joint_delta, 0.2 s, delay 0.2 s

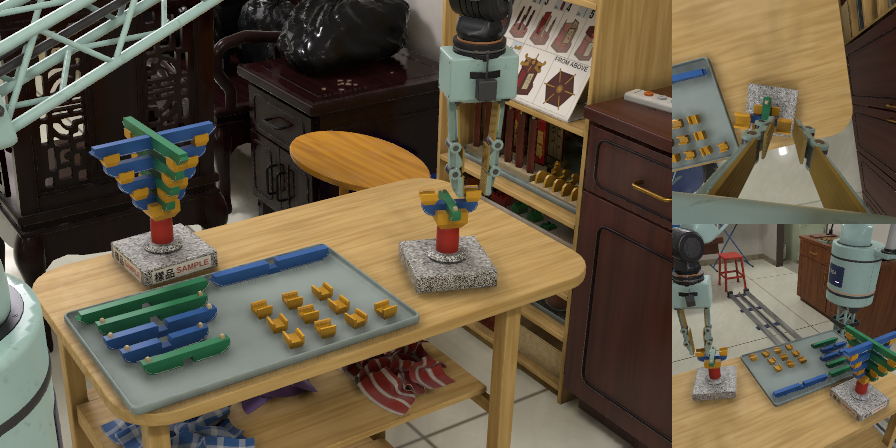R joints -20 70 53 0 57 -49, 1013 360 183, 0 0 -100, 93 -36 0, 38. Torso joints 228. Base. Camera -79 -1015 923, 46 78 -43, 86 -51 -1

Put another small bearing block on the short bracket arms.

R500490505500505500499 B500500500
